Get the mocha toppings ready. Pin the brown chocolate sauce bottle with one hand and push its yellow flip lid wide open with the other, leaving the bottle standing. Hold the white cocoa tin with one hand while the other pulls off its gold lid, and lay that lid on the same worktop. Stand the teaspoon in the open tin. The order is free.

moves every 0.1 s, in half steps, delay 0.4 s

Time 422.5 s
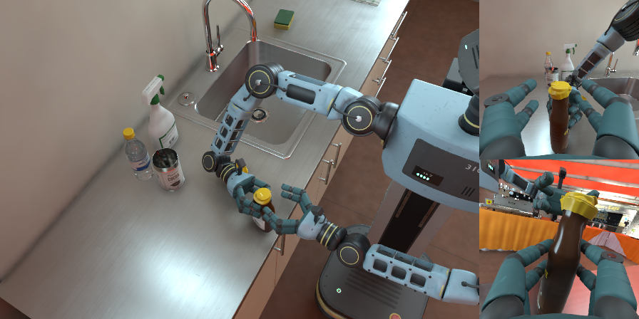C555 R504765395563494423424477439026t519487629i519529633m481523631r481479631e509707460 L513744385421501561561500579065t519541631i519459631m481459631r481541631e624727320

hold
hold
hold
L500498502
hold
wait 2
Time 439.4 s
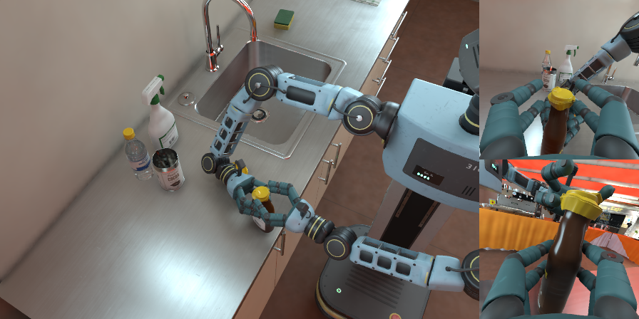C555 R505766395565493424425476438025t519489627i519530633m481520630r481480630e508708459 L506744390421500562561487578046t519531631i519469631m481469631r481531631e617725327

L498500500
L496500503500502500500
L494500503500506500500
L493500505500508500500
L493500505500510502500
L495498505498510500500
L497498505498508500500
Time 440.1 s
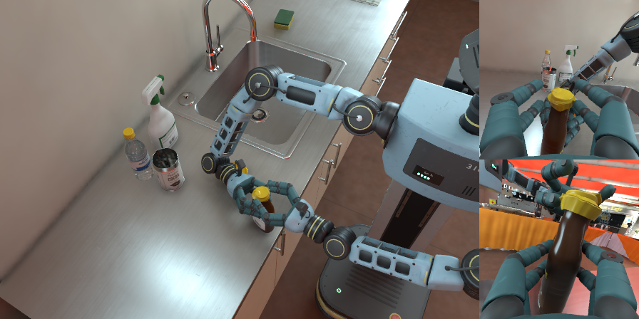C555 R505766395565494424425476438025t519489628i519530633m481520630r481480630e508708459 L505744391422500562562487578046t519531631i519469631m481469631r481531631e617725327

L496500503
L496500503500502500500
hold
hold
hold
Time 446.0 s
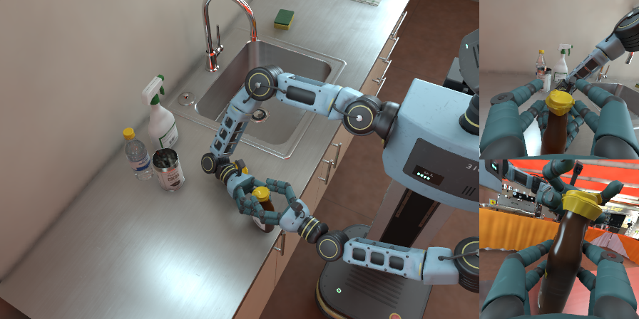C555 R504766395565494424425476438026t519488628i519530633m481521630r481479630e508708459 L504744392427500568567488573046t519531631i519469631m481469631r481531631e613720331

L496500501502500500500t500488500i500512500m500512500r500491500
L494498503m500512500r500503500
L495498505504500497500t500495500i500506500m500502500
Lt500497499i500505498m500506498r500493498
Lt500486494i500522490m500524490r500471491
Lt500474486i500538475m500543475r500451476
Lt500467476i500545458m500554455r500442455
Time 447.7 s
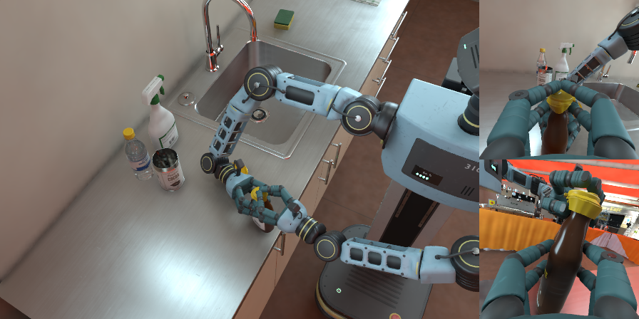C555 R504766395564493424425476439028t519487628i519531633m481521630r481478631e508708459 L502745392426501567567487573000t519509628i519496627m481480631r481518630e612720332

L498494500m500511499r500495500
Lm500513498r500491499
Lm500513498r500488498
Lm500514497r500484497
Lm500515496r500482495
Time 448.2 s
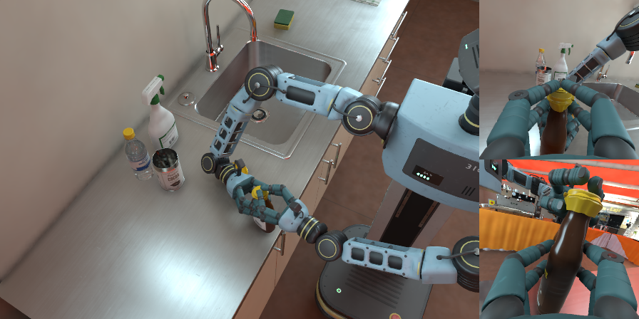C555 R504766395564493424425476439027t519488628i519531633m481521630r481478631e508708459 L504745392427501568567486573005t519512630i519491629m481478632r481521632e613720332

Lm500515495r500479494
Lm500516495r500477493
Lm500517494r500476492
Lm500517494r500476491
Lm500518494r500476491
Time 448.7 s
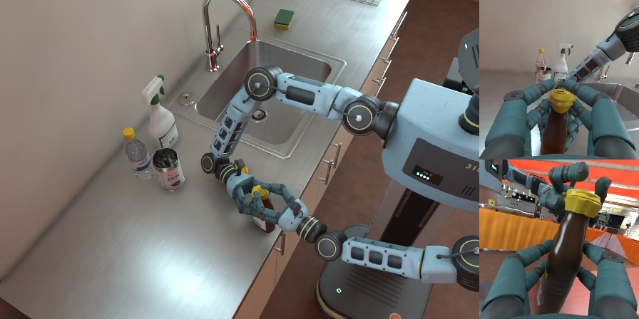C555 R504766395564493424425476439027t519488628i519531633m481521630r481478631e508708459 L503744393427501568567486573012t519514631i519486631m481480633r481526634e612720332

Lm500519493r500476490
Lm500520492r500477490
Lm500521492r500477490
Lm500522491r500477490
Lm500523491
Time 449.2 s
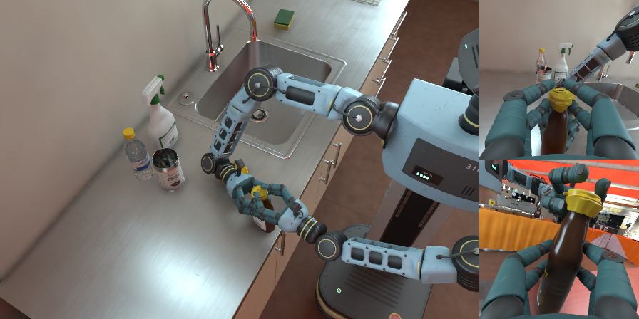C555 R504766395564492424425476439027t519488628i519531633m481521630r481478631e508708459 L503745392427501568567487573012t519514631i519486631m481481633r481519632e613720332

Lm500524490r500477490
Lm500525490
Lm500526489r500478491
Lm500527488
Lm500527488
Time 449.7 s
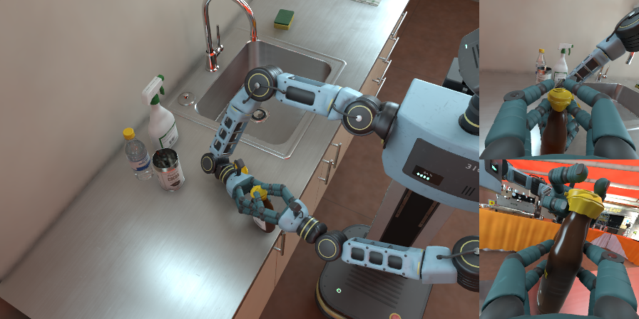C555 R504766395564492424425476439027t519488628i519531633m481521630r481478631e508708459 L503744392427501568567487573012t519514631i519486631m481480633r481516631e612720332

Lm500528487r500478491
Lm500529486
Lm500529486
Lm500530485r500477491
hold
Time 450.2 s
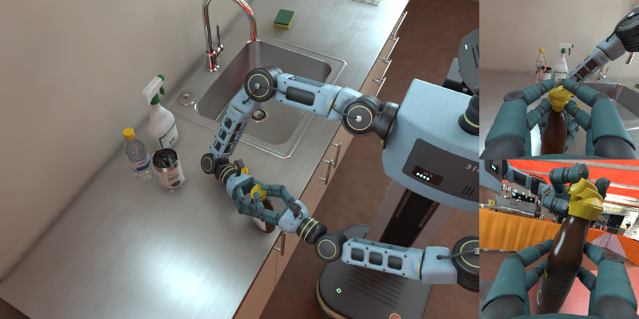C555 R504766395564492424425476439028t519487628i519531633m481521630r481478631e508708459 L503745392427501568567486573011t519513631i519486631m481480633r481515631e613719332

Lm500530484
Lm500531484r500476490
hold
Lr500475489
Lm500531484
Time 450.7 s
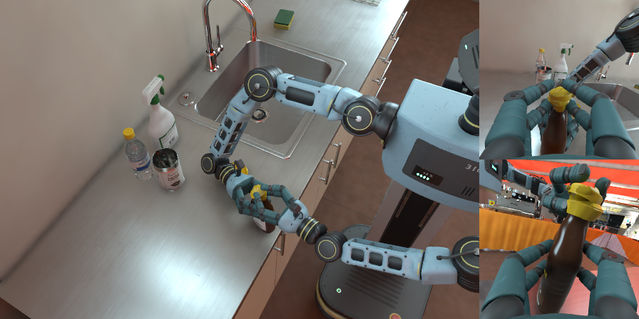C555 R504766395564493424425476439027t519487628i519531633m481521630r481478631e508708459 L503745392427501568567486573011t519513631i519486631m481482632r481516632e613719331

hold
Lm500532483
Lr500475489
Lm500532483
Lm500532483r500474488
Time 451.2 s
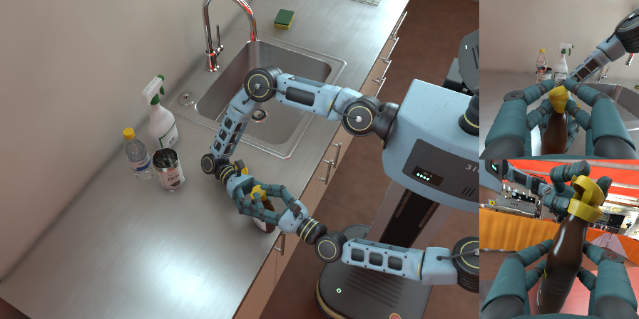C555 R504766395564493424425476439027t519487628i519531633m481521630r481478631e508708459 L503744392427501568567485573013t519514631i519486631m481483631r481515631e613719331

Lm500532483
Lr500473488
Lm500532483
Lr500473487
Lr500473487
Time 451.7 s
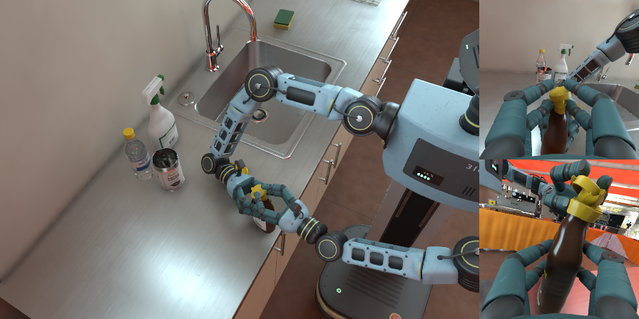C555 R504766395564493424425476439027t519487628i519531633m481521630r481478631e508708459 L504744392427501568567486573013t519514631i519486631m481484631r481516632e613719331

hold
hold
Lr500473487
hold
Lm500528483
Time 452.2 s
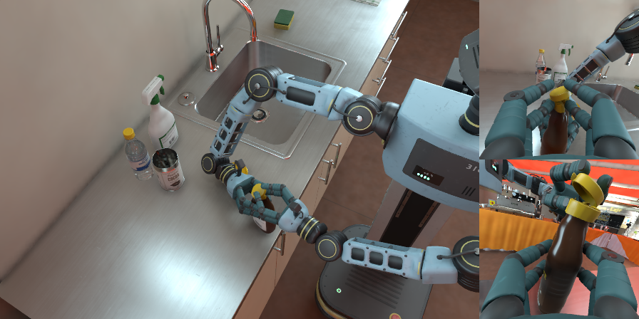C555 R504766396564493424425476439027t519487628i519530633m481521630r481477631e508708459 L503744392427501568567486573013t519514631i519486631m481486631r481516632e612719332

Lr500472486
Lm500527484
hold
Lm500526485
hold
Lm500525485
Lm500524486
Lm500523486
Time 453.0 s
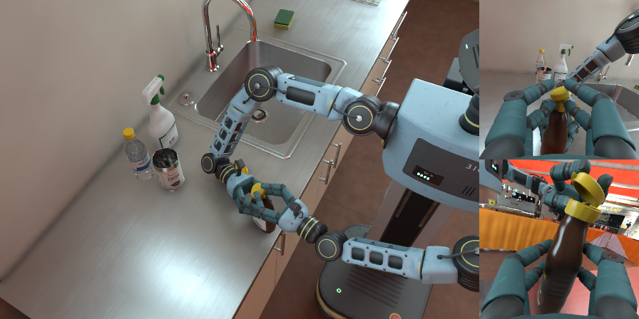C555 R504766396564493424425476439027t519487628i519530633m481521630r481477631e508708459 L503744392427501568567485573013t519514631i519486631m481488631r481515631e612719332

Lm500521488r500479489
Lm500519489r500481490
Lm500517491r500482491
Lm500516492r500483492
Lm500515493r500484493
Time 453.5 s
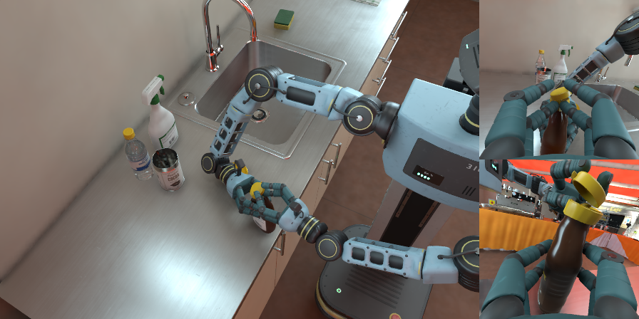C555 R504766396564493424425476439026t519487628i519529633m481521630r481477631e508708459 L504743392427500568567485573013t519514631i519486631m481492628r481508629e613719331

Lm500513494r500485494
Lm500512495r500487494
Lm500511496r500488495
Lm500510496r500490495
Lm500508497r500491497
Lm500507497r500492497
Lm500505498r500494498
Lm500504499r500495499
Lm500503499r500496499
Lm500502500r500497499
Lm500501500r500498499
Lm500501500r500499500
Lm500501499r500499500
Lm500501499r500500501
Lm500501499r500501501
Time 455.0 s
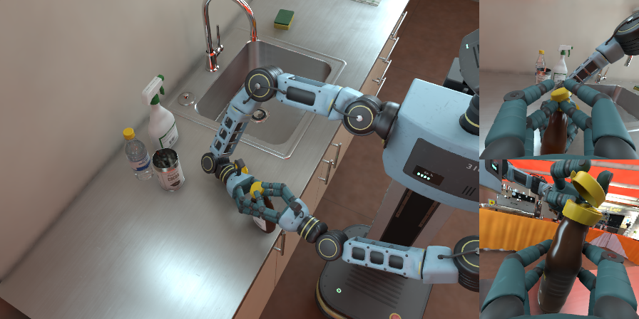C555 R504766396564493424425476439026t519487628i519529632m481521630r481477631e508708459 L504743392427500568567485573013t519514631i519486631m481490630r481509629e613719331

Lm500501499r500501501
Lm500501500r500501501
Lm500501500r500501501
Lm500501500r500501501
Ri500463485 Lm500499500
Lr500501501
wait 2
Lm500499501r500501501
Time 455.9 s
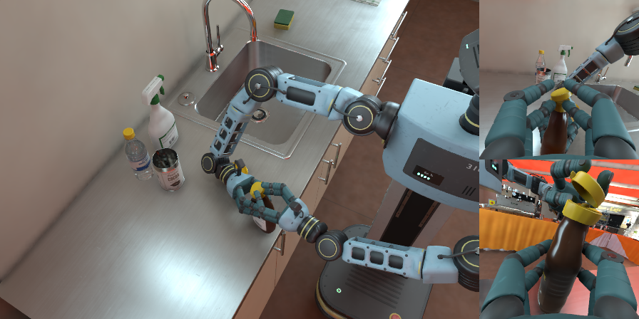C555 R504766396564493424425476439026t519487628i519528632m481520630r481477631e508708459 L504743392427500568567485572013t519514631i519486631m481487630r481513631e612719331

hold
Lr500501500
hold
Lm500499501
Lr500501501
hold
Lm500498500
Lr500501501
hold
Lm500498501
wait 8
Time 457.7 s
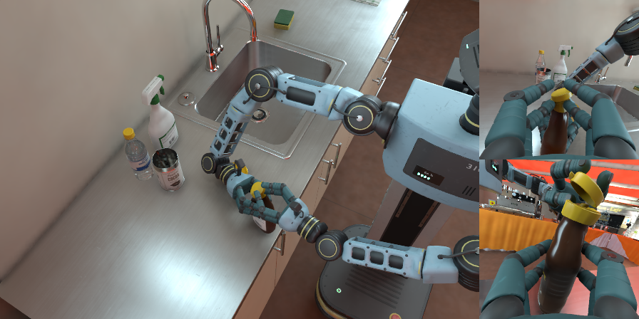C555 R504766396564493424425476439025t519486629i519528632m481520630r481478631e508708459 L504743392427500568567485572013t519514631i519486631m481486631r481514631e612719331

Lm500498501
hold
hold
hold
hold
hold
hold
hold
Lr500501502
hold
hold
Lr500500501
hold
hold
Lr500499500
hold
Lm500498501r500499499
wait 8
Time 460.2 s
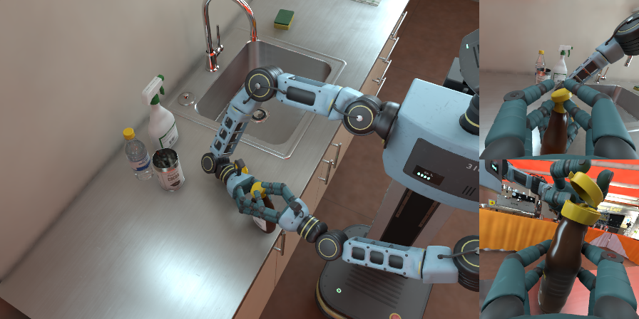C555 R504766396564493424425477439025t519487628i519527632m481520630r481478631e508708459 L504743392427500568567485572013t519514631i519486631m481485631r481515631e612719331

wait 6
Lm500499500r500499500
hold
hold
hold
hold
hold
Lr500498500
hold
hold
Lm500500501
hold
hold
hold
hold
hold
Lm500500499
hold
hold
hold
hold
Lm500500501
hold
hold
hold
hold
hold
Lm500501500
Lr500497500
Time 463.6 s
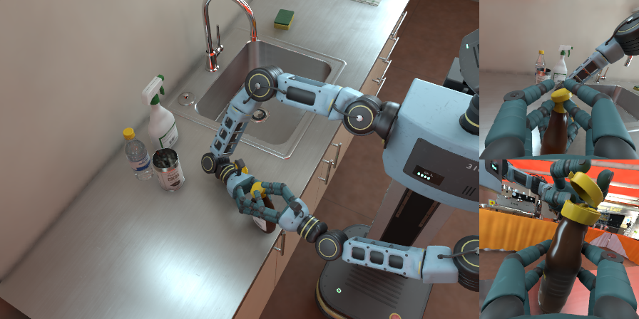C555 R504766396564493424425477439025t519487628i519527632m481520630r481478631e508708459 L504743392427500568567485572013t519514631i519486631m481485631r481515631e612719331

hold
hold
hold
Lr500498500
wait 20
Lr500498499
hold
hold
hold
Lr500498500
hold
hold
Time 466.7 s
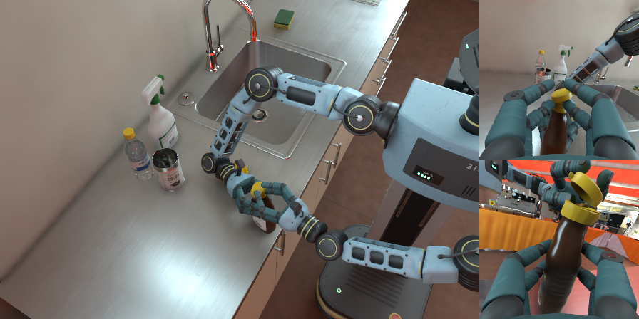C555 R504766396564493424425477439025t519487628i519527632m481520630r481478631e508708459 L504743392427500568567485572013t519514631i519486631m481486631r481514631e612719331

hold
hold
hold
Lr500498501
hold
hold
hold
Lm500500499
hold
hold
Lr500497499
Lm500500501
hold
hold
hold
hold
Lm500501500r500499500
hold
hold
Lm500501500
hold
hold
hold
Lm500501500
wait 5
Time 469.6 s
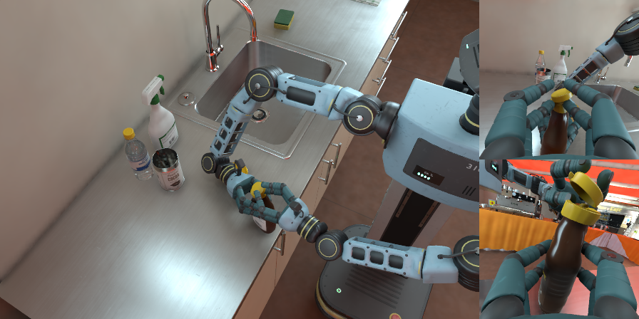C555 R504766396564493424425477439025t519487628i519527632m481520630r481478631e508708459 L504743392427500568567485572013t519514631i519486631m481485631r481514631e612719331

hold
hold
hold
Lm500502500
hold
hold
hold
hold
Lm500501500
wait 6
Lr500498499
Lm500501499
hold
Lr500498500
hold
Lm500501500
hold
hold
hold
hold
Lr500497501
hold
Lm500501501
hold
hold
Lm500501500r500498499
hold
hold
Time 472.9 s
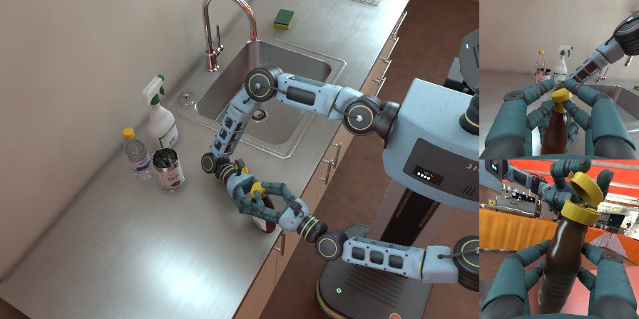C555 R504766396564493424425477439025t519487628i519527632m481520630r481478631e508708459 L504743392427500568567485572013t519514631i519486631m481486632r481514632e612719331

hold
Lm500501499
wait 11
Lm500501500r500499500
hold
hold
hold
hold
Lr500498500
hold
hold
hold
hold
Lm500501501
hold
hold
hold
hold
Lm500500499
hold
hold
hold
hold
hold
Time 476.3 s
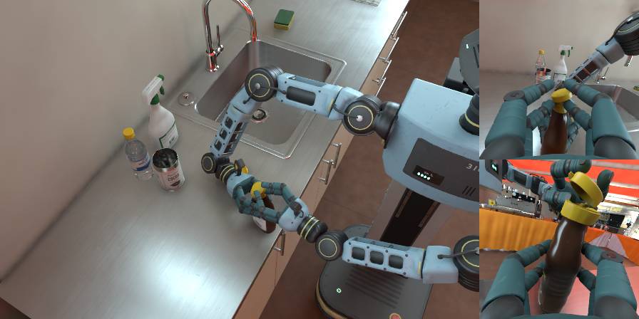C555 R504766396564493424425477439025t518487628i519527632m481520630r481478631e508708459 L504743392427500568567485572013t519514631i519486631m481486631r481515631e612719331

Lr500497500
hold
hold
hold
Lr500498500
hold
hold
Lm500501501
hold
hold
Lm500502500
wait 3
Lm500501499
hold
Lt500502500i500498500m500499499r500501499
L496502499505500495500m500498499e499508504
L493498495512500488500t500504500i500496501m500496500r500504500e499504504
L491496494516498485500i500496500m500495500r500504500
L491498494514496487500t500505500i500495500m500492501r500507501
L493498495510496490500m500492501r500507501
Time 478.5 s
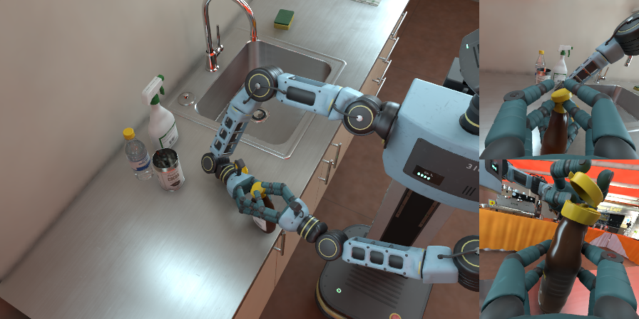C555 R504766396564493424425477439025t519487628i519527632m481520630r481478631e508708459 L504743392427500568567485572013t519515631i519485631m481485631r481515631e612719331

L493498495t500505500i500495500m500492500r500508501
L495500495504496497500m500497500r500507500
L495500493t500505500i500495500m500497500r500508500
L497502492500496498500i500496500
L497502492t500505500i500495500m500496500r500503500
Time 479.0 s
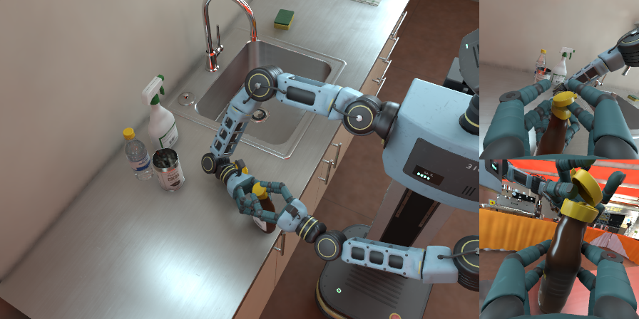C555 R504766396564493424425477438025t519486629i519527632m481520630r481478631e508708459 L502741391426500567565472571025t519521631i519480631m481478631r481521631e612719332

L497502492500498500500
L497502492500498500500r500499500
L499502496500498500500
L500500498
hold
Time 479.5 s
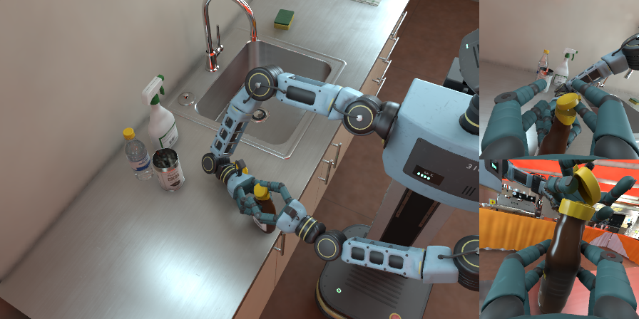C555 R505766395565494424425476438025t519486629i519527632m481520630r481478631e508708459 L501741390425500566563471572037t519527631i519474631m481474631r481530631e612719332

hold
hold
hold
hold
hold
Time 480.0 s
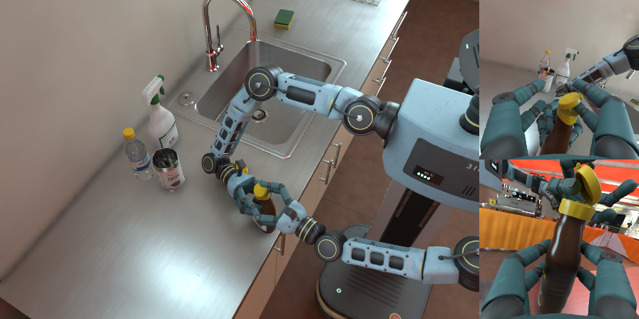C555 R505766395565494424425476438025t519486629i519527632m481520630r481478631e508708459 L501741389424500565562471573041t519529631i519471631m481471631r481529631e613719331

hold
hold
hold
hold
hold
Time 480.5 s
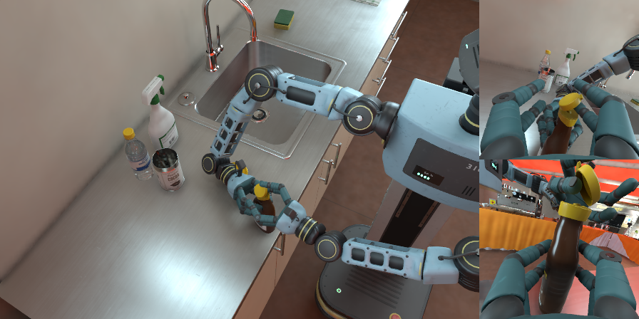C555 R505766395565494424425476438023t519486629i519525632m481519630r481479630e508708459 L501741389424500565562471573041t519529631i519471631m481471631r481529631e613719331

hold
hold
hold
hold
hold
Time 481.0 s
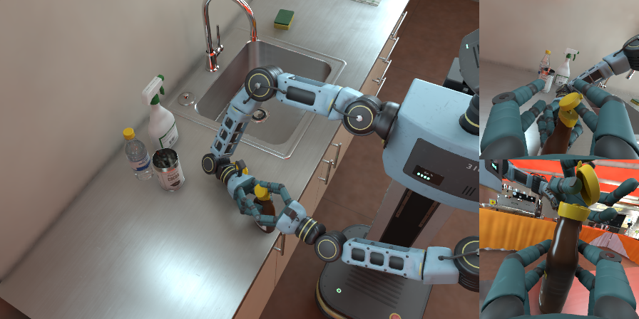C555 R505766395565493424425476438023t519486629i519525632m481519630r481479630e508708459 L501741389424500565562471573041t519529631i519471631m481471631r481529631e613719331

hold
hold
hold
hold
hold
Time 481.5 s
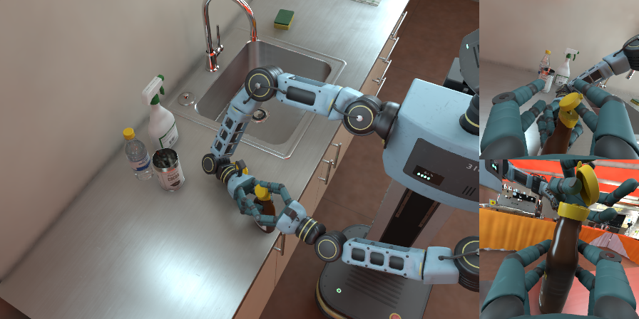C555 R505766395565493424425477438024t518485629i519525632m481519630r481479630e508708459 L501741389424500565562471573041t519529631i519471631m481471631r481529631e613719331

hold
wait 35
L500498500500498500500t500498500i500503500m500503500r500497500
L500492500t500492498i500512497m500512498r500489498
L500486500500496500500t500495499i500507499m500507499r500493499
L500482500500494500500t500485496i500521494m500521494r500479494
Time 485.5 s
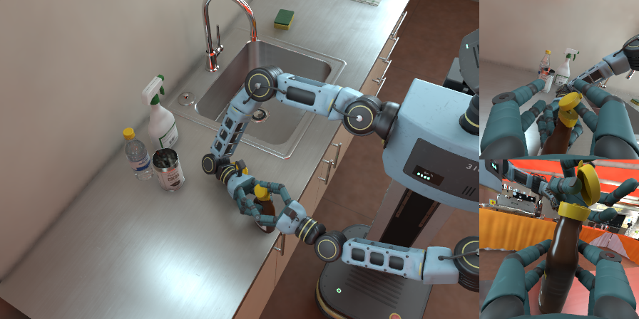C555 R505766395565493424425476438024t519485629i519525632m481519630r481478630e508708459 L501741389424500565562471573041t519529631i519471631m481471631r481529631e613719331

L497482496500492500500t500480493i500528488m500528488r500472488
L493482493500490500500t500502502i500495502m500495502r500504502
L490484490498488502500t500510504m500486505r500514505
L488486488496488503500m500484504r500517505
L486494488496488503500t500505501m500492502r500509502
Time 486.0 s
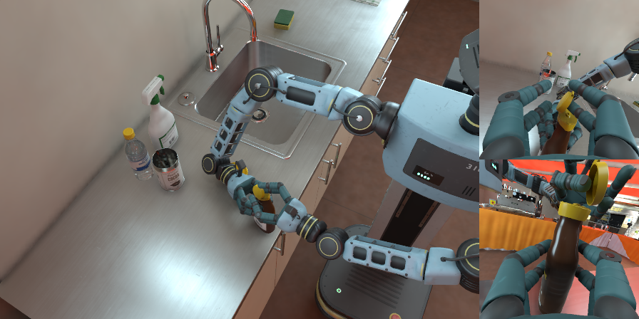C555 R505766395565493424425476438024t519485629i519525632m481519630r481478630e508708459 L501739389422500562560471575015t519517629i519486628m481486628r481515628e613719330

L483496487496490503500m500498500r500502500
L483500487495490505500
L485502486494488503500
L485508486494488503500
L486510488494490503500r500499500
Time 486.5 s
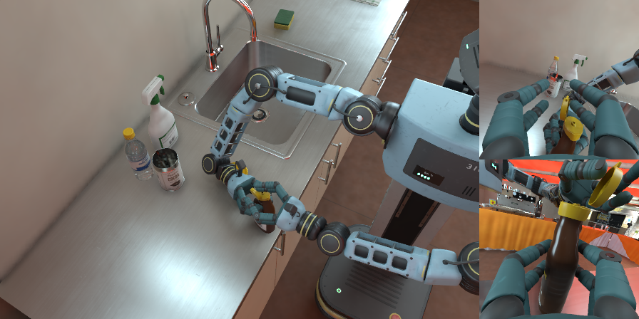C555 R505766395565493424425476438024t519485629i519525632m481519630r481478630e508708459 L498736386417500555553473580029t519523631i519478631m481475631r481525632e614721330

L488510490496492503500
L493508493496494503500
hold
hold
hold
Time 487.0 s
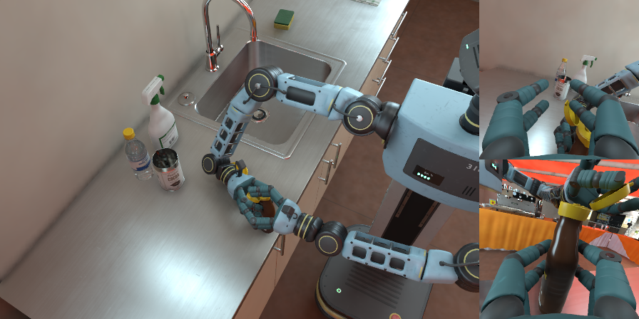C555 R505766395565493424425476438024t519485629i519525632m481519630r481478630e508708459 L495737383413500549547478585030t519523631i519477631m481476631r481524631e614725332

hold
hold
hold
hold
hold
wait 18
